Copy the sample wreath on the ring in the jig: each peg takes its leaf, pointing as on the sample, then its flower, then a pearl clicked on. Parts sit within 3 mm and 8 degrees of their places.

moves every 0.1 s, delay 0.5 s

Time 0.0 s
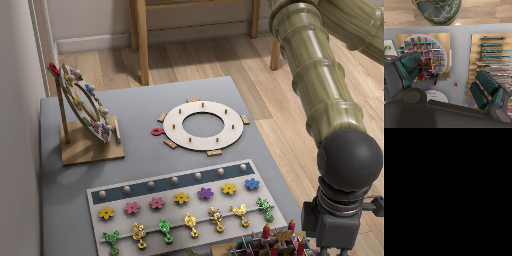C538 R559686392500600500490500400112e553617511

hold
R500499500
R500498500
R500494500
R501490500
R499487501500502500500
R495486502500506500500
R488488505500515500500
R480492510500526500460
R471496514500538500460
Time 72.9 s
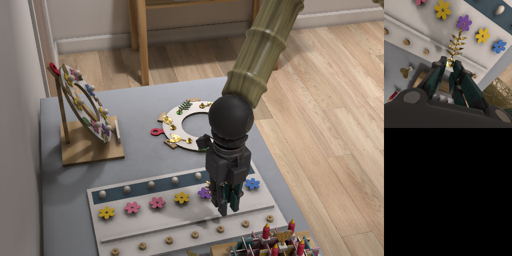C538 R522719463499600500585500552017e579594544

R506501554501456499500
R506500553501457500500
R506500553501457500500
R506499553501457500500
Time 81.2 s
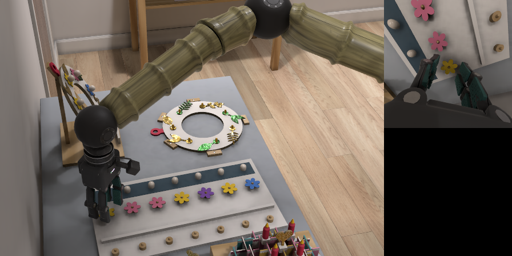C538 R454732468500600501462501407047e546648541

R500500499500500500484
hold
hold
hold
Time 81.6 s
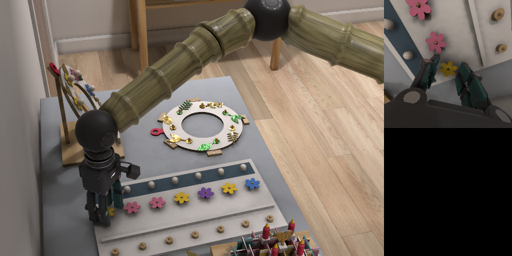C538 R454734468500600501461501408047e546649540

hold
R500500500500500500495
hold
hold
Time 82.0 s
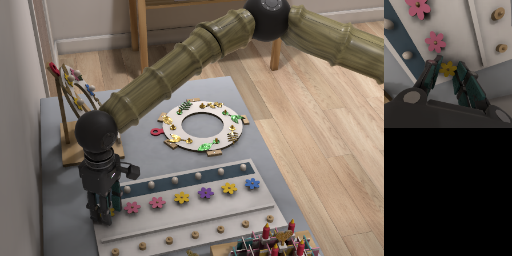C538 R454734467500600501461500408035e546650540

R500497500
R500493500
R500485500
R501477500
R503471503
R507471508
R515478520500501499500
R524486533500503499500
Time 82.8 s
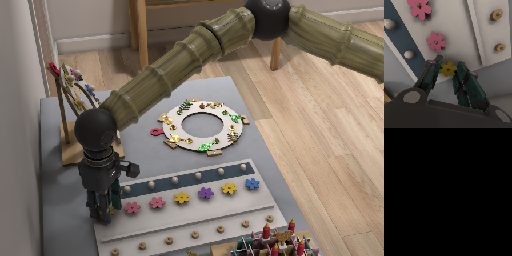C538 R454732467500600501461500408035e546649540

R532494544499503500500
R538497551499503500500
R541499555500504499500
R541499556500504499500
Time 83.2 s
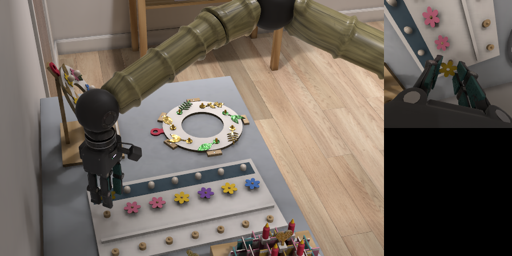C538 R457721470499600501461501408035e548643543

R541500555500504499500
R542500556501504499500
R542500555501503499500
R541499555500503499500
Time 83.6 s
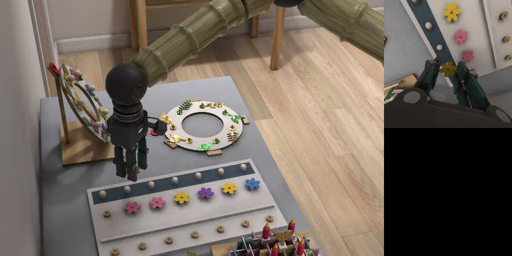C538 R471718490499600500457499410035e559638562

R541499556500504499500
R542500556500504499500
R542500555501504499500
R541500555501504499500
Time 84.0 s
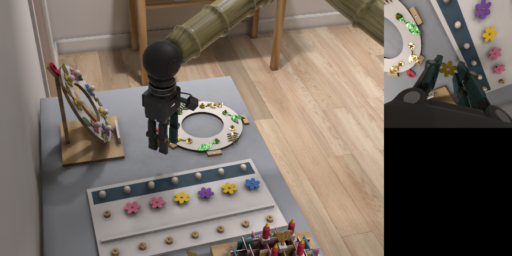C538 R488718514499600500451500413035e577637585

R541502554501504499500
R539505552500503499500
R532510543500503499500
R524515532
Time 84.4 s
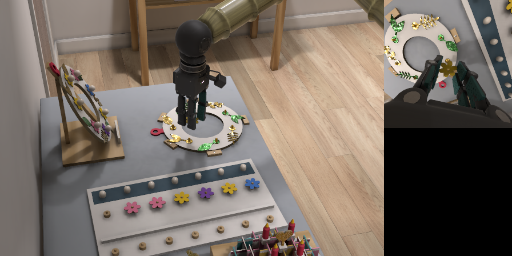C538 R505718538499600500447499415035e599640605

R515519520501501499500
R507521509
R502519502
R501514500
